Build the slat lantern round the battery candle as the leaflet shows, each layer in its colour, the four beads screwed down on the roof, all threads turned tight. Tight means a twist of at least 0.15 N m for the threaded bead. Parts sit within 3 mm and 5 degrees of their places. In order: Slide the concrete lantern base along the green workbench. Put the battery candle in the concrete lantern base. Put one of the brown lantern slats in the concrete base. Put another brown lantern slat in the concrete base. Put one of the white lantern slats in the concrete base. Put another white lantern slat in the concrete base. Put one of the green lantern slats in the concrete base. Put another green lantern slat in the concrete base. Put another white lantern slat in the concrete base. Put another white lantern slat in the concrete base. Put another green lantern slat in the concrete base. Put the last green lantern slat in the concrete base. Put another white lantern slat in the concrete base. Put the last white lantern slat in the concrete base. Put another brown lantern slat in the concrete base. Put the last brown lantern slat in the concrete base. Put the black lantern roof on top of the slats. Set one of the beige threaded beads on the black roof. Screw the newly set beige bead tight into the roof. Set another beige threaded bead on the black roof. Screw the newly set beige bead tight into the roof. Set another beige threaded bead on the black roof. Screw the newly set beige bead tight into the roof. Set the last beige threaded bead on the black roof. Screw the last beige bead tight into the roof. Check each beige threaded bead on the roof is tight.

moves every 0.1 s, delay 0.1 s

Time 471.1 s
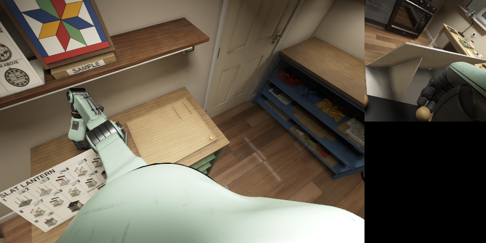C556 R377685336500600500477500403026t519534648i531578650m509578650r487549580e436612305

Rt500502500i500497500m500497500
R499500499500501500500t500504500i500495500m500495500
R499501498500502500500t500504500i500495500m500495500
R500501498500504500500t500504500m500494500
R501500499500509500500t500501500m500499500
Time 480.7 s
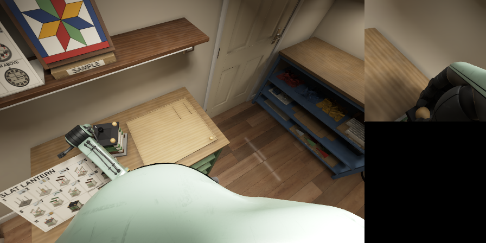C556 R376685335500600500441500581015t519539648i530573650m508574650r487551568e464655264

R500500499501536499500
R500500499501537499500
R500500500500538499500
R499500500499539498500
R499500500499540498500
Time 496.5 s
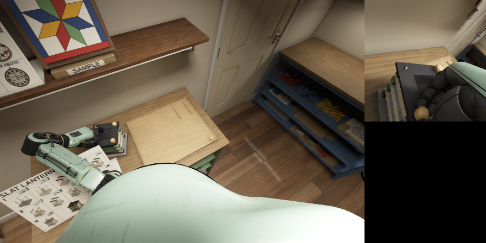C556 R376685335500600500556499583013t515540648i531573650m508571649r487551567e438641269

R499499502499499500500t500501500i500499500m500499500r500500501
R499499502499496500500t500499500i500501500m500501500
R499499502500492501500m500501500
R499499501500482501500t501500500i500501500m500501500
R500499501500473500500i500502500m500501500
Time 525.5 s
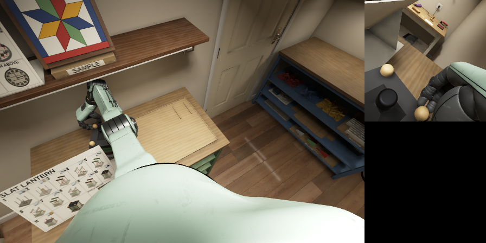C556 R372684363500600500412500453025t520534648i531578650m508579650r487549580e445613312

hold
R500501500
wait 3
Rt500502500i500498500m500496499
R500500499500502500500t500504500i500496500m500494499
R500500499500504500500m500495500
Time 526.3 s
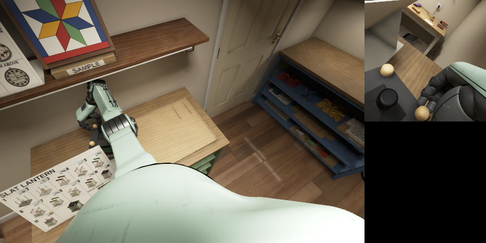C556 R372684363500600500412500453024t520535648i531578650m508578650r487549580e445613312

R500500500500506500500t499503500i500502500m500496500
R500500500500512500500t500499500i499500500m501500500
R501500500500518500500t500504499i499497500m500498499r500500499
R501500499500521500500t501509498i499494499m499496498r500500496
R500500499500526500500t501512497i500494498m499494497
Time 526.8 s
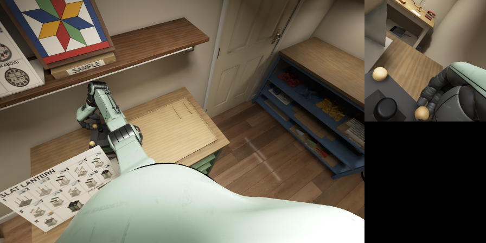C556 R372684363500600500403500475018t519538648i530576650m508575650r487549579e450626304

R500500499500531500500t502510497m500493497r500500496
R500500499500532501500t502511497i499494499r500500497
R500500499501532501500r500500497
R500500498501532500500r500501497
R499500499500532499500i499494498r500501497
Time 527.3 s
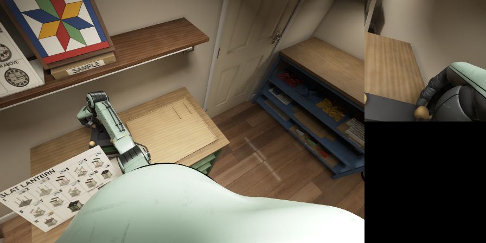C556 R372684362500600500406500533016t519539648i531575650m508574649r487549573e456641289

R499500499500531499500
R499500499501530500500t503511497r500501497
R499500499501530500500
R499500499500530499500
R499500499500531499500r500501499
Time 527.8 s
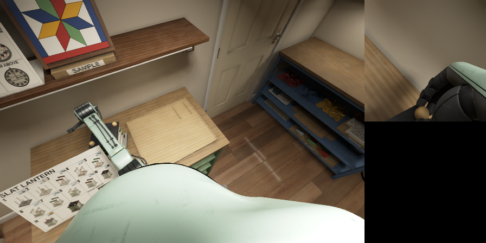C556 R372684362499600500441500581016t520539648i531574650m508573649r486551568e453644281

R498500499501532499500
R498500499501532499500
R499500500500532499500
R498500500500533499500
R498500500500534499500
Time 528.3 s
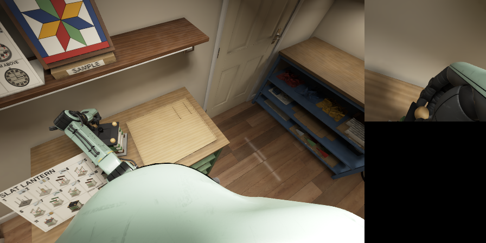C556 R372684362499600500499500600016t520539648i531574650m508573649r486552568e443639280

R499500500500533499500
R498500500500531499500
R499500500500528499500
R499500500499523499500
R499500501499520499500
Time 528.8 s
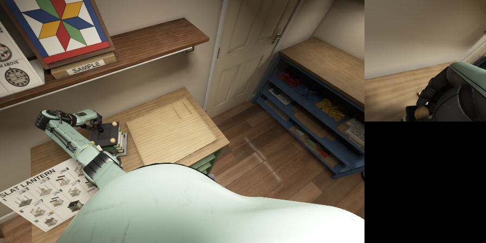C556 R372684362499600501555500584016t520539648i531574650m508573649r486552568e429624286

R499500501500516499500
R500500500500508499500
hold
R500500501
hold
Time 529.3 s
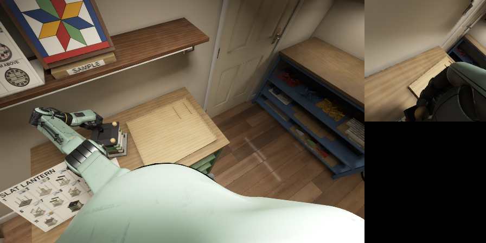C556 R372684362500600501569500572016t519538648i531574650m508573649r486552568e424616289

Rt504512497
Rt502507498i499497499m500497499
R500500501500499500500t500501500i500499500m500499500
R500500502500497500500t500499500i500501500m500501500
R500500502500495500500
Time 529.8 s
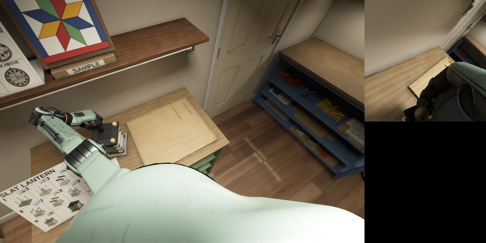C556 R372684362500600500568500573018t519537649i531575650m508573650r486552568e425617288

R500500502500490500500t500500499i500501500m500501500
R500501501500483500500t500500499i500502500m500501500
R501500500500479500500t500499500m500502500
R502500500500475500500
R501500500500469500500
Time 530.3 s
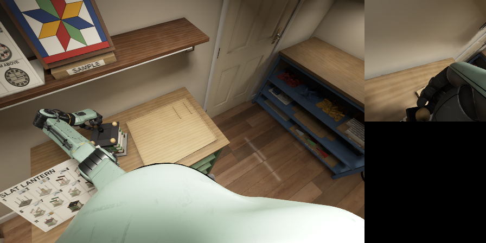C556 R372684363500600500544500590023t519535648i531577650m508576650r486552568e434630283

R500501499500466500500
R501501500500466501500m500501500r500499502
R501501500500466501500i500501500r500498505
R500500500500466501500m500501500
R500500500500467501500r500499504
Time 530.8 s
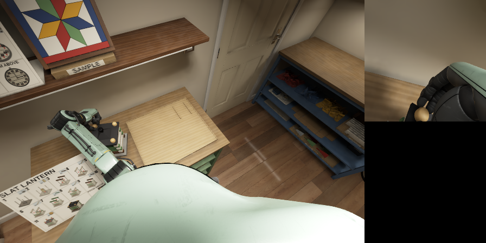C556 R372684362501600500481500598024t519534648i531577650m508577650r487550571e448642280

R501500500499469501500m500501500r500499504
R500501500499470500500r500499505
R500500500500470501500r500499505
R500500501499469501500r500500503
R500500501499469500500
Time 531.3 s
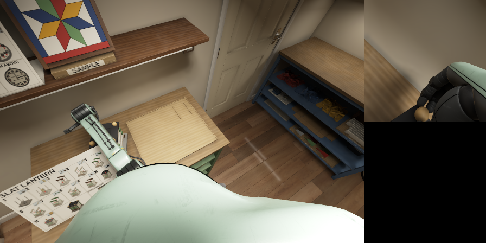C556 R372684362501600501433500574025t519534648i531578650m508578650r487548578e454644282

R500500501499469501500r500500501
R500501500499469501500
R500500500499469500500
R500500500499468500500
R500500501498468500500
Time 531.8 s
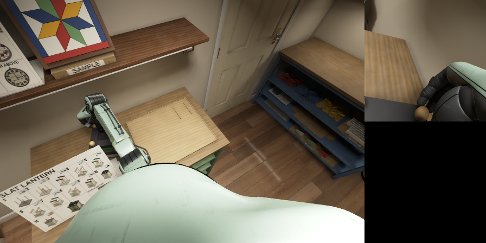C556 R372684363501600501401500516025t519534648i531578650m508578650r487548580e454636296

R500499500498469500500
R500499500499472500500
R500499500499478500500
R500499500499482500500
R500499500499483500500
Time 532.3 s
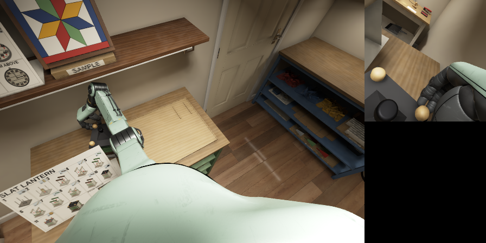C556 R372684363500600501405500468025t519534648i531578650m508578650r487548580e449622307

R500499500499489500500
hold
hold
hold
hold
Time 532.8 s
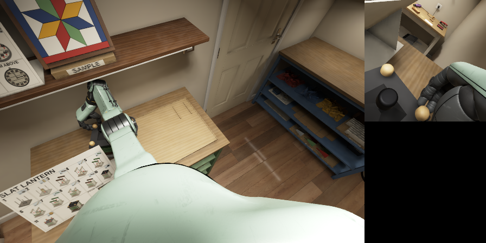C556 R372684363500600500412500453025t519534648i531578650m508578650r487548580e445612313

Rm500499500
R500500500500501500500t500504500i500496500m500496500
R500500499500504500500m500495500
R500500499500507500500t500504500i500495500m500495500
R500500500500512500500t500504500i500501500m499500500
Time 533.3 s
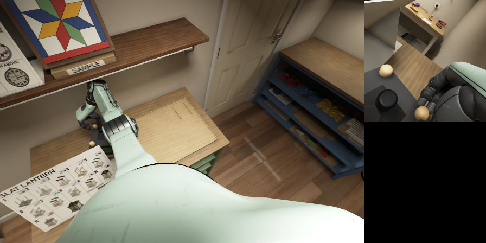C556 R372684363500600500410500457018t519537649i531575650m508574650r487548580e446616310

R501501500500518500500t501502499i500499499m500499499
R501500499501521500500t501507498i499496499m500497499r500500498
R500500499501526500500t502510497i499492498m500494498r500500496
R500500499500531500500t502510497
R500500499500532500500t502511497m499494498r500500496
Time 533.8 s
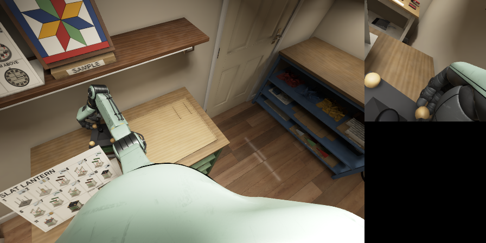C556 R372684362500600500400500497016t519539648i531575650m508573650r487548577e453634298

R500500499500532500500r500500497
R500500499501532500500i498493498r500500497
R500500499501531500500m500495498r500501497
R500500499500531500500
R500500500500530500500r500501497
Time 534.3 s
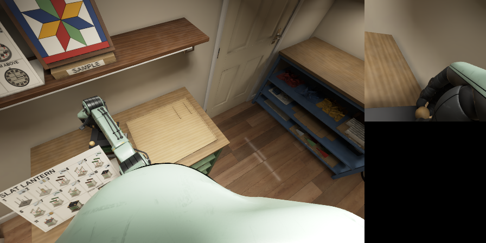C556 R372684362500600500414500550015t519539648i531575650m507573650r487549572e456642287

R500500500501530499500
R499500499501530499500r500501497
R499500499500531499500
R499500500500531499500
R500500500500532499500t501511497r500501499
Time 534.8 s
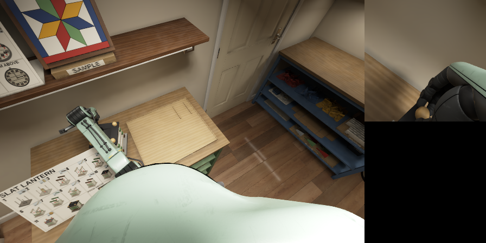C556 R372684362499600500457500590015t519539648i531575650m508572650r487550568e452644280

R500500499500533499500
R499500500500534499500
R500500500500534499500
R500500500500533499500
R500500500500531499500
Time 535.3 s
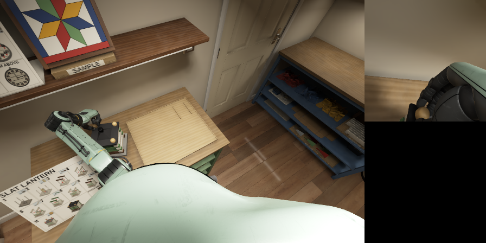C556 R372684362500600500526500597015t519539648i531574650m508572649r487551567e436633282

R500500500500527500500
R500500500500522500500
R500500500499520500500
R500500500499516500500
R500500500500508499500
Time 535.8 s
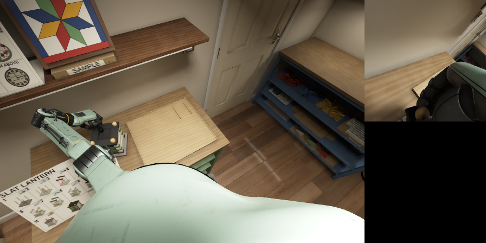C556 R371684362499600500564500577015t519539648i531574650m508572649r487551567e426619287

hold
hold
R501500500500499500500t501509498i499495499m500496499
R501500501500498500500t500503499i500498499m500499499
R501500501500496500500t500500499i500501500m500501500
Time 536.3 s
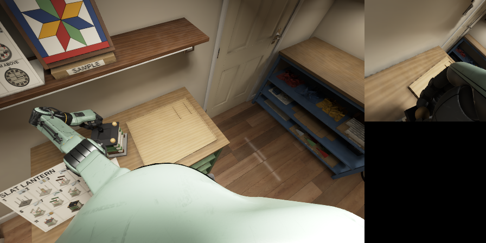C556 R372684362500600500569500573016t519539648i531574650m508572650r487551567e424616288

R501500502500492500500t500499500
R500500502500486500500i500501500m500501500
R500500501500480500500i500501500m500501500
R501500500500476501500t500499500i500503500m500503500
R501500500500471501500i500502500m500503500
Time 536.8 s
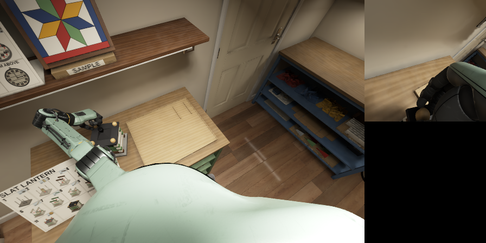C556 R372684363501600500552500586020t519536649i531576650m508574650r487551567e430625285

R501500500500467500500t500499499
R501500500500466500500
R501500500500466501500
R500500500500466501500
R500500500500467501500m500501500r500499503
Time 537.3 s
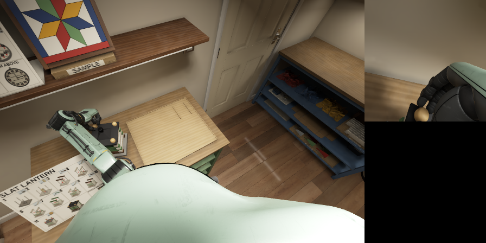C556 R372684362501600500493500600024t519535648i531578650m508577650r487551567e445640280

R500500500500468501500t500500501r500498507
R500500500500469501500r500497508
R500500500499469501500r500498507
R500500501499470501500r500500505
R500500501499470501500r500500504
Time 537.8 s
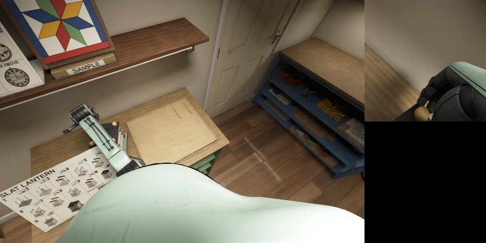C556 R372684363501600500432500573024t519535649i531578650m508578650r487548577e455644283

R500500500499469501500
R499500500499469501500r500500501
R499500501499468501500
R500499501499468500500
R500499500499468500500
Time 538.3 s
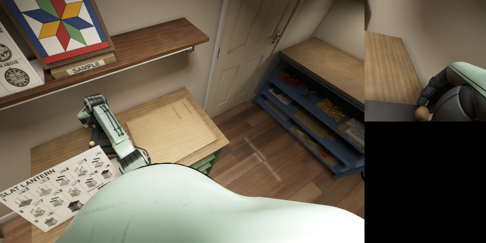C556 R372685363500600501402500521024t519535649i531578650m508578650r487548580e454637295

R500499500499469501500
R500499500499470501500
R500499500499475500500
R499499500499480500500
R499499500499483500500
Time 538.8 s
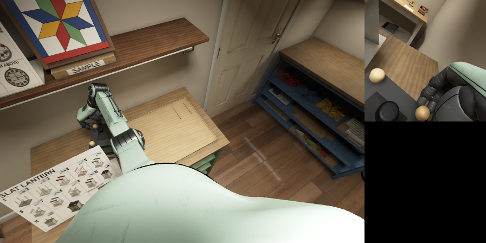C556 R372685363500600501404500471024t519535649i531578650m508578650r487548580e449624306

R500499500500487500500
R500499500500493500500
hold
hold
hold
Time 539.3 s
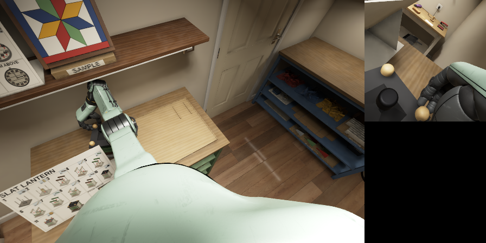C556 R372684363500600500412500452024t519535649i531578650m508578650r487548580e445612313

R500500499500501500500t500503500i500497500m500498500
R500500499500502500500t500505500i500495500m500496500
R500501499500504500500t500505500i500495500m501496500
R500500499500507500500t501500500i500495500m501496500
R500500499500513500500t501504499i499499500m500499500
